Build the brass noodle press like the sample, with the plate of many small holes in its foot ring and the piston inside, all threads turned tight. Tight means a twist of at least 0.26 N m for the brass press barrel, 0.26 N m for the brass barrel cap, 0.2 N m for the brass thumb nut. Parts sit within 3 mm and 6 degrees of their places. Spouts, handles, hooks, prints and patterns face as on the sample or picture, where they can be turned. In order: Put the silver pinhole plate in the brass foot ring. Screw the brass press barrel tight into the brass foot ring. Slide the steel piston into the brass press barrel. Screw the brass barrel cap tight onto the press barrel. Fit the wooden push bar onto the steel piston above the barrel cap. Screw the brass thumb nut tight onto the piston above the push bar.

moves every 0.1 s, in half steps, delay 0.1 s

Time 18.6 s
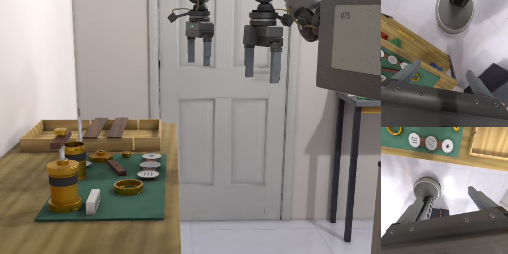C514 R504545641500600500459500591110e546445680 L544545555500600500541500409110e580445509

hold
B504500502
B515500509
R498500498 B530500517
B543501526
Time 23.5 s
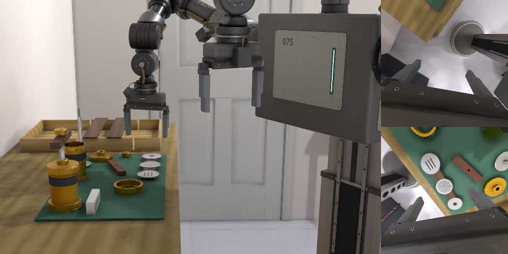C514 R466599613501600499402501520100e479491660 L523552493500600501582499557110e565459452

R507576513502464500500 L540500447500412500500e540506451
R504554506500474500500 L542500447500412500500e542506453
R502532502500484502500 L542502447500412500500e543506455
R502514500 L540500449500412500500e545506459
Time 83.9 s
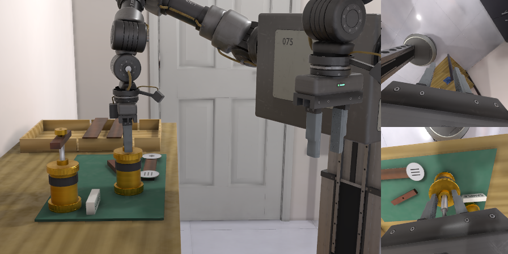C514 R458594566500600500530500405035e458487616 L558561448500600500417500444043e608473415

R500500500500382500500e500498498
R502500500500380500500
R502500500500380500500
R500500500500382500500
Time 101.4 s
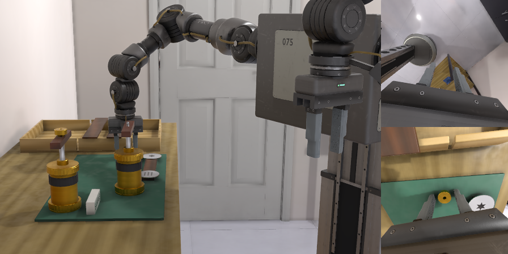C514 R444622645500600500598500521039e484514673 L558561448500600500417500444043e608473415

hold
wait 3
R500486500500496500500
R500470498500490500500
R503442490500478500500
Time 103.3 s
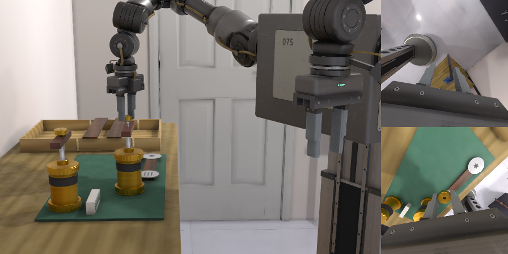C514 R452581603500600501554500584029e476484652 L558561448500600500417500444043e608473416

R517448399498460500500
R517448399498460500500
R517454399498460500500
R515478405500452500500e480480420
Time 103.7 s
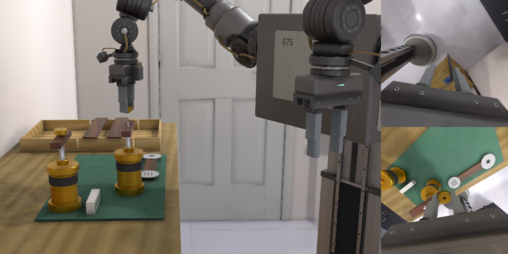C514 R456570582500600500528500596029e474471634 L558561448500600500417500444043e608473416

R514504419500448498500e465512435
R508522450498460498500e462532465
R501528480498476500500e475528486
R498518498498490500500
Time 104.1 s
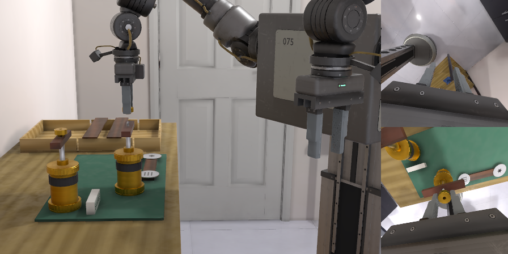C514 R459569566500600501496499600029e468471621 L559562447500600500417500444043e608473415

hold
R502498500
hold
hold
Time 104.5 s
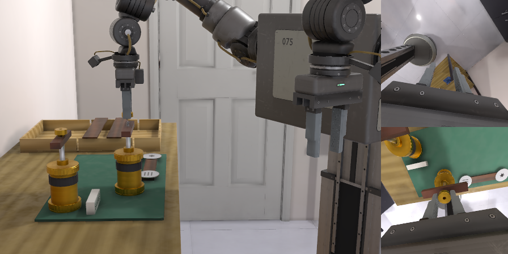C514 R459571566500600500491500600029e467473620 L559561448500600500417500444043e608473415

R498506502
R500514504
R502516502
R502514500
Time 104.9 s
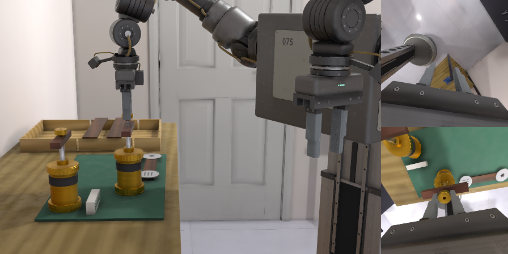C514 R458573566500600500491500600029e466473620 L558561448500600500417500444043e608473415

R500514498
R500514500
hold
hold
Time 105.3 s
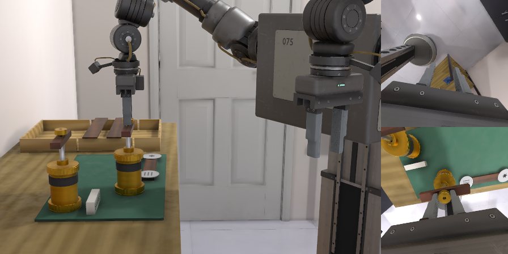C514 R459576566500600500491500600029e465475619 L559561448500600500417500444043e608473415

hold
hold
R500508500500546500500
R500510500500592500500
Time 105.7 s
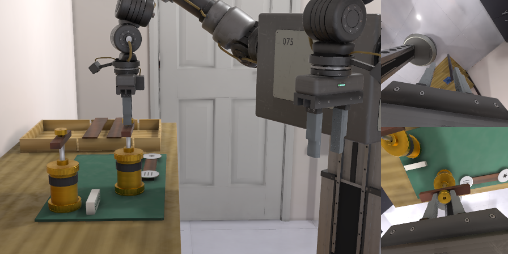C514 R459576566500600500491500600029e465475619 L559561448500600500417500444043e608473415

R500510500500616500500e492510499
R498510502500618500500e492512501
R498510502500620500500e494512504
R500510502500618500500
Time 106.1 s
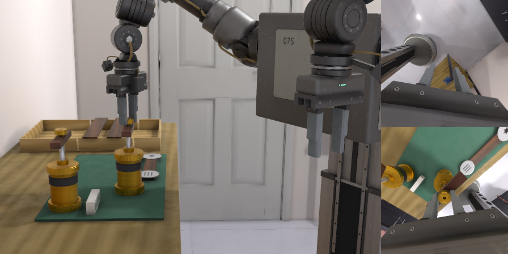C514 R459576566500600500560500580029e465475619 L559561448500600500417500444043e608473415

R500510500500618500500
R498510500500618500500
R498510500500620500500
R500510502500620500500e494512504
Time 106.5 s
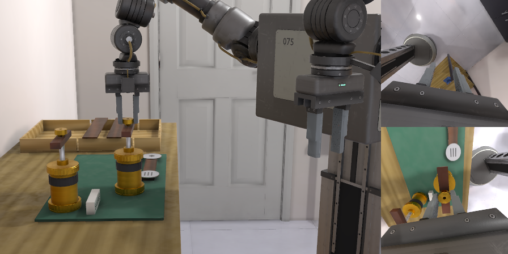C514 R459576566500600500599500510029e465476620 L559561448500600500417500444043e608473415

R500510502500620500500e492514503
R498510502500620500500
R498510500500618500500
R500510500500620500500
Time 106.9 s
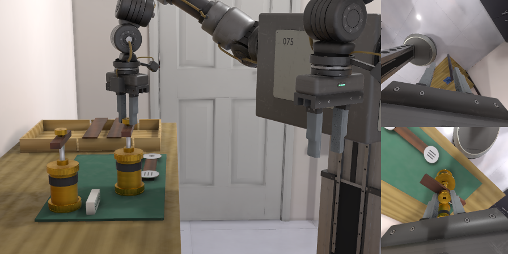C514 R459576566500600500574500433029e464477620 L559561448500600500417500444043e608473415

R500510500500620500500e494510500
R498510502500620500500e494512502
R498510502500620500500e494510502
R500510502500620500500e496508502
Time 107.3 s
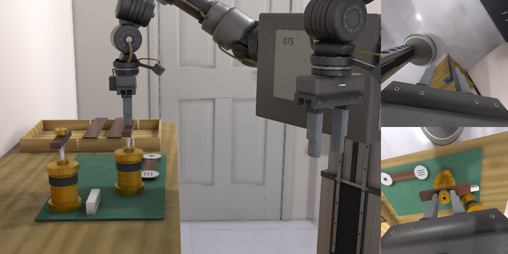C514 R459576566500600500500500400029e464478620 L559561448500600500417500444043e608473415

R500510500500618500500e496508498
R498510500500620500500e496508500
R498510500500620500500e494508500
R498510502500620500500e494508500
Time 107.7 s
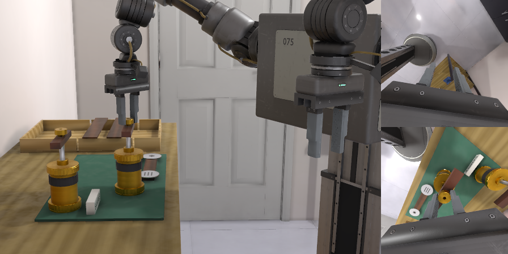C514 R459576566500600500425500433029e463478621 L559561448500600500417500444043e608473415

R500510502500622500500e496508500
R498510502500622500500e496508500
R500510500500620500500e496508500
R498510500500620500500e494508500
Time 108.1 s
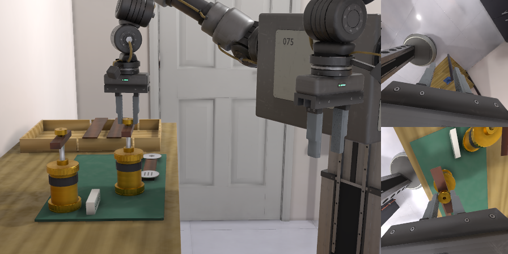C514 R459576566500600500402500522029e463479621 L559561448500600500417500444043e608473415

R498506502500618500500e496506502
R498502502500610500510
R500500502500574500509
R500500500
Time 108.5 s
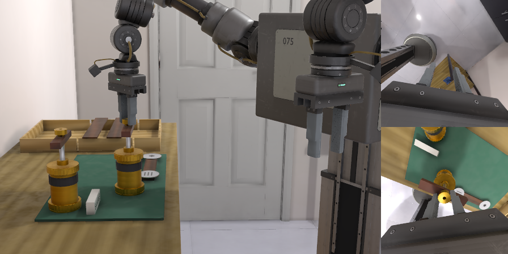C514 R459576566500600500441500581029e463479621 L559561448500600500417500444043e608473415

hold
R502500500500494500500
R500500500500454500500
R500500500500410500500
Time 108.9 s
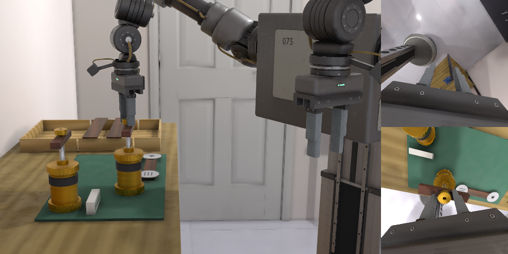C514 R459576566500600500451500587038e463479621 L559561448500600500417500444043e608473415

R500500500500386500500e500500498
R500500500500382500500
R500500500500380500500
R500500500500380500500e502498498
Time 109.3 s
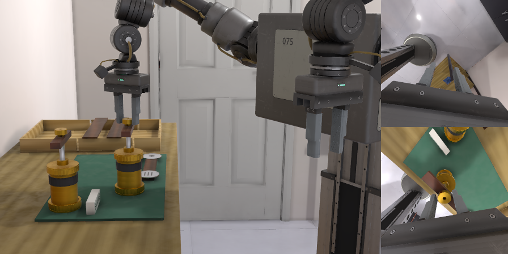C514 R459576566500600500406500534038e463479621 L558561448500600500417500444043e608473415

R500500500500380500500
R500500500500382500500
R500498500500382500500e500496500
R500500500500382500500
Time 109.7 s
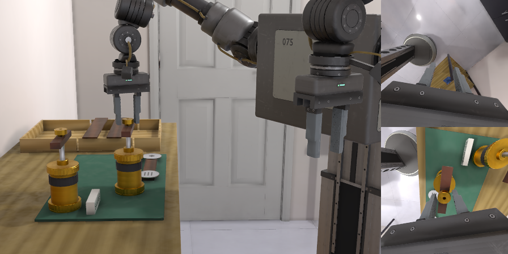C514 R458576566500600500413500451038e464478621 L558561448500600500417500444043e608473416

R500500500500380500500
R500500500500380500500
R502500500500382500500e502498502
R502500500500382500500
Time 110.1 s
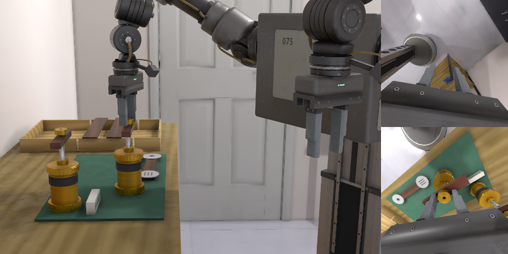C514 R458576566500600500489500401038e464477620 L558561448500600500417500444043e608473415

R500500502500380500500
R500500502500382500500e500500500
R500500500500380500500
R500500500500382500500
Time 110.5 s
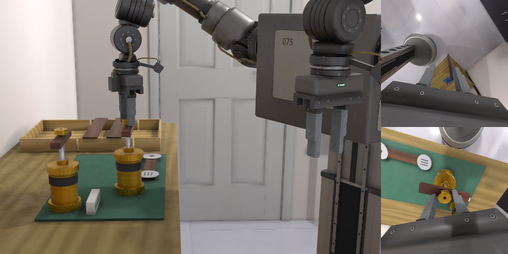C514 R459576566500600500559500419038e464477620 L558561448500600500417500444043e608473415

R500500500500382500500
R500500500500380500500e500500500
R500500500500382500500
R500500500500382500500
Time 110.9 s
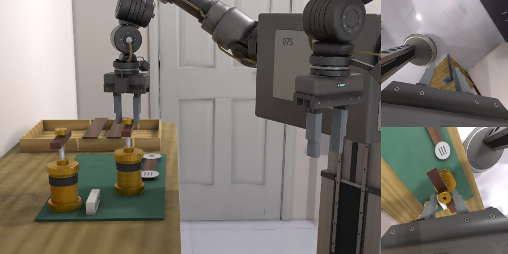C514 R459576566500600500600500491038e464476620 L558561448500600500417500444043e608473415

R500500500500382500500
R500498500500380500500e500500500
R502498500500380500500
R500500500502380498500
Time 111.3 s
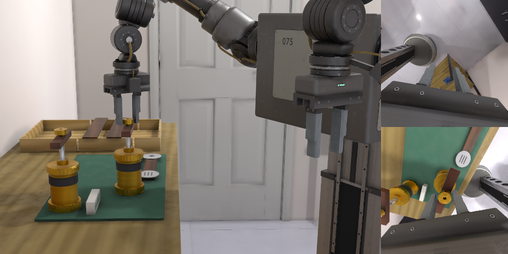C514 R458576566500600500566501575038e465475620 L558561448500600500417500444043e608473415

R500500500502380500500
R500500500500390500486e502500500
R500500500500428500500
R500500500500472500500
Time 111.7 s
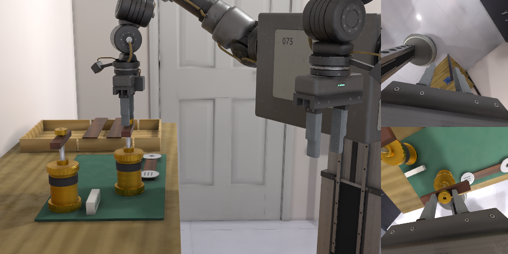C514 R459576566500600500492500600035e465475619 L559562447500600500417500444043e608473415

hold
hold
hold
R500504500500548500500
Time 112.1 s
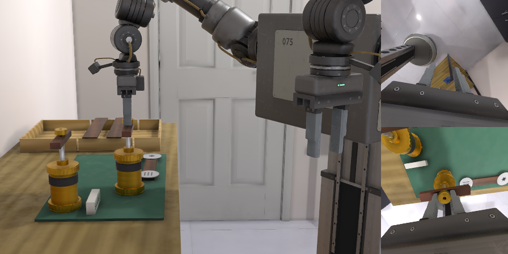C514 R458576566500600500486500599029e465475619 L558561448500600500417500444043e608473415

R500510500500594500500
R500510502500618500500e492512501
R500510502500620500500
R500510502498620500500
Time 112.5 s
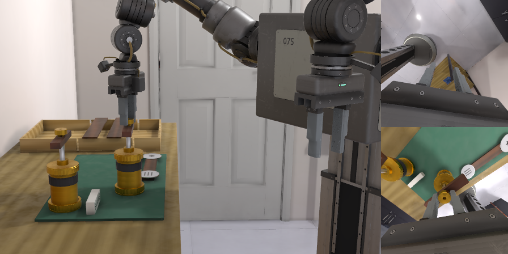C514 R459576566499600500547500588029e465475619 L559561448500600500417500444043e608473415

R500510502498620500500
R500510500500620500500e494512502
R500510500500620500500
R500510500500622500500
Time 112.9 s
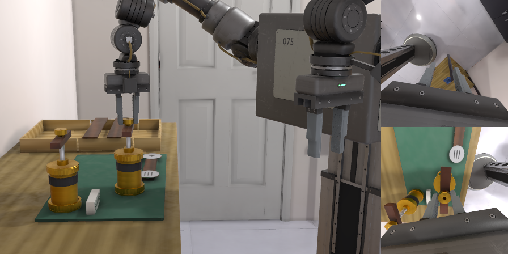C514 R459576566500600501597500524029e464476619 L559562448500600500417500444043e608473415

R500510502498620500500
R500510502498620502500
R498510500500620500500e492512501
R498510500500620500500e492512499
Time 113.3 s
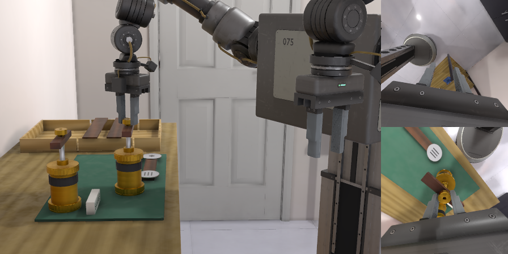C514 R459576566500600500582500443029e464476620 L559561448500600500417500444043e608473415

R498510500500620500500e494510502
R500510502500622500500e496508500
R498510502500620500500e494508500
R498510502500620500500e494508500
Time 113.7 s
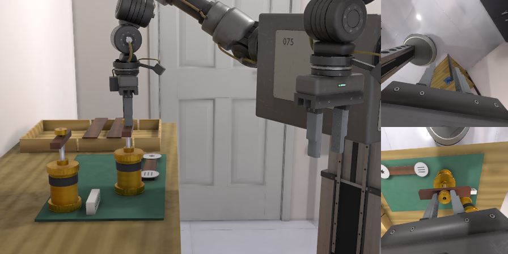C514 R459576566500600500512500401029e464478620 L559561448500600500417500444043e608473415

R498510502500622500500e496508498
R500510502500622500500e496508500
R500510502500620500500e496508500
R498510502500620500500e494508498
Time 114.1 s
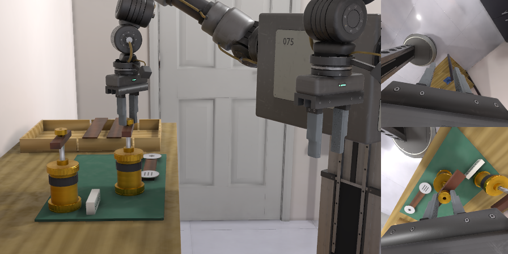C514 R459576566500600500433500425029e463478621 L559561448500600500417500444043e608473415

R498510502500620500500e494510498
R498510502500622500500e496508498
R500510502500620500500e496508498
R500510502500620500500e496508500
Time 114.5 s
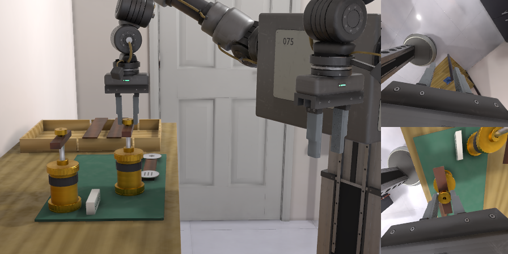C514 R459576566500600500400500500029e463479621 L559562448500600500417500444043e608473415

R500510502500622500500e494508500
R498506502500620500500e496506502
R500502502500612500510 L498500502
R500500502500574500509 L489502511504500500500
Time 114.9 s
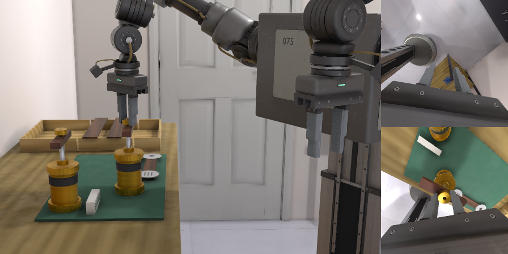C514 R459576566500600500433500574029e463479621 L559561448500600500417500444043e608473415

R500500500500524500500 L478504522510502501500
R500500500500458500500 L459510543518506501500
R500500500500410500500 L439516562526510504500
R498500500500386500500e500500500 L422518575532512504500e438530495
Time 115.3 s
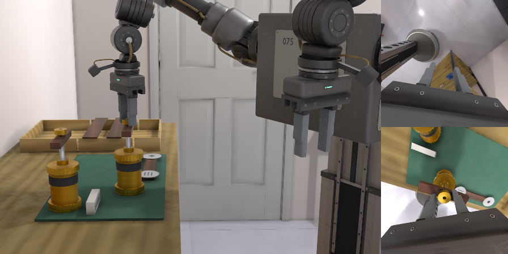C514 R459576566500600500434500575038e463479621 L553563454500600509415505447043e604474415

R498500500500382500500 L416518582534512506500e434534497
R500500500500380500500 L414518586536512507500e430542497
R500500502500382500500 L415518588537510509500e432550495
R502500500502380500500 L415516586537510509500
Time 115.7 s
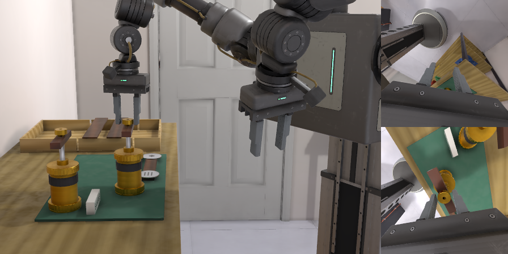C514 R458576566500600500400500501038e463479621 L535566471498595532411513456043e590481415

R500500498502382500500 L416516584537510511500
R500500498500380500500e500500498 L416516586537510511500
R500500500500380500500 L414516586537510513500
R500500502500382500500 L414514586535510513500
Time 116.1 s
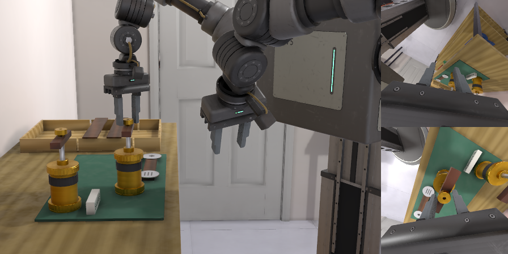C514 R459576566500600500433500426038e463478620 L518570488496583556407517467043e576493415

R500500502500382500500 L415514586535508513500e434572519
R502500500500380498500 L415514586537508513500e434572527
R502500500500380500500 L416514582537508515500
R500500500500382500500e500500500 L416512582535506515500
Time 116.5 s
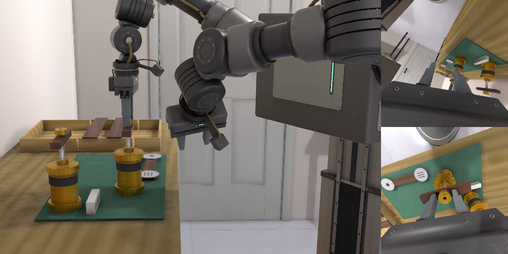C514 R459576566500600500510500401038e464477620 L501573506494566575404516478043e561508419

R500500500500380500500 L414512584537506515500
R500500500500382500500 L414512582537506515500
R500500500500380500500e500498498 L414514582537504517500
R500500500500380500500 L414512582535502517500
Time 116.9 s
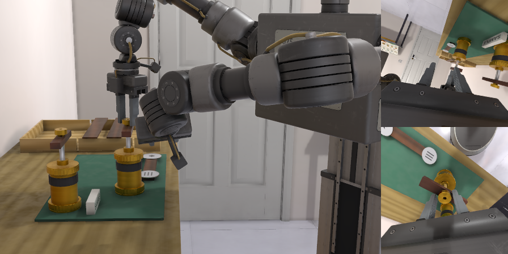C514 R458576566500600500581500442038e464477620 L483575522493544589402511486043e548525429

R500500500500380500500 L416510580535502517500
R500500500500382500500e502498498 L420510576533502514500
R502500500502380500500 L426510573531500514500
R502498500502382500500 L445508562521500510500
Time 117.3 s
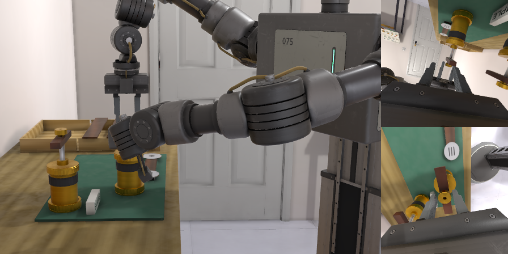C514 R458576566500600500597500523038e464476620 L467577538492521597401504491043e537543446

R500498500500382498500e500500500 L468508552514500507500
R502498500500382498500 L485504547
R502500500500380500500 L491506545
R500500500500380500500 L495504542
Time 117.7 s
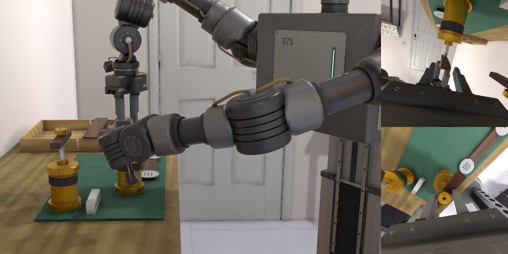C514 R459576566500600500548500588038e465476619 L460579549491512599400500491043e532550461

R500500500500388500485e500502500 L496504532500498500467
R500500500500428500500 L499502518
R500500500500470500500
hold
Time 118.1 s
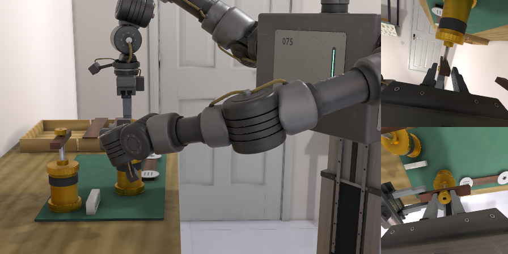C514 R458576566500600500487500599029e465475619 L460579555491512599400500490028e531551466

hold
L500500500
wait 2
R502504500500546500500
R502508500500592500500
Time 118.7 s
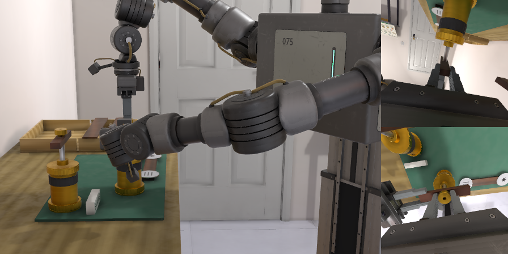C514 R458576566500600500486500599028e465475619 L460580555490512599400500490022e531551466

R500510500500616500500
R500510500500618500500e492514501
R500510500498618500500
R500510500498618500500
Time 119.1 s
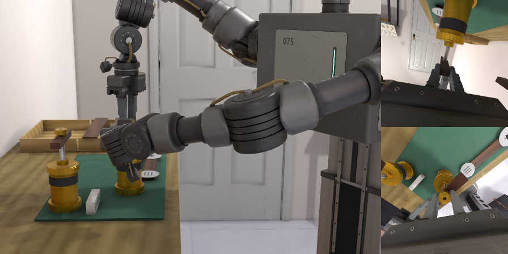C514 R459576566500600501554500584028e465476619 L460579555490512599400500490022e531551466

R500510500498618500500
R500510500500620500500
R500510498500618500500e494510502
R498510500500618500500e494512504
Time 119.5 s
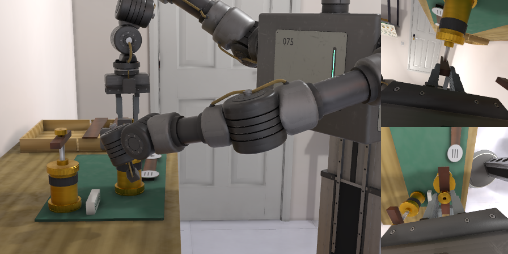C514 R459576566500600500599500517028e464476619 L460579555490512599400500490022e531551466

R498510500500616502500e494510504
R500510502500618502500
R498510500500616502500
R498510500500616500500
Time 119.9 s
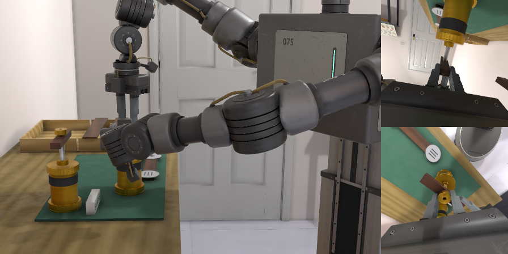C514 R459576566500600500579500439028e464477620 L460579555490512599400500490022e531552466

R498510500500618500500
R498510500500618500500e492510499
R498510500500618500500e492512499
R498510500500616500500e494510500
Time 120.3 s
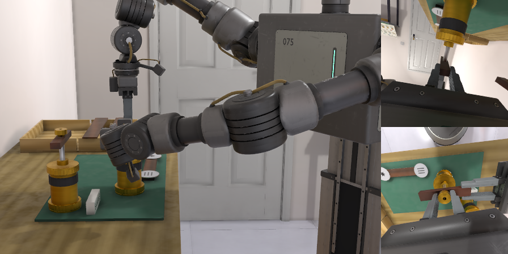C514 R459576566500600500509500400028e464478620 L460580555490512599400500490022e531552466

R498510500500618500500e496508498
R498510500502618500500e494508498
R498510500500620500500e494510498
R498510500500620500500e494508500
